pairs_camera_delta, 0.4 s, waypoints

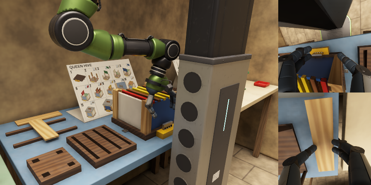R 415 9 1388, -2 95 31, 73 -20 65, 38, tips 0 -29 145, 12 26 147, -12 26 147. L 97 69 832, 26 88 39, -87 39 -31, 68, tips 0 43 146, 12 -42 146, -12 -42 147. Base. Camera 455, 3 -96 -29

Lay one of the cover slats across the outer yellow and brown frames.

R: position x=-71 y=-116 z=-49 rotation rx=+13.4 ry=+9.9 rz=-4.3 grip=-15 thumb thumb_x=+0 thumb_y=+8 thumb_z=-2 index index_x=+0 index_y=-7 index_z=-2 middle middle_x=+0 middle_y=-7 middle_z=-2 | L: position x=+0 y=+0 z=+0 grip=+1 thumb thumb_x=+0 thumb_y=+0 thumb_z=+0 index index_x=+0 index_y=+0 index_z=+0 middle middle_x=+0 middle_y=-1 middle_z=+0 | base forward=+0 left=+0 turn_left=+0.0
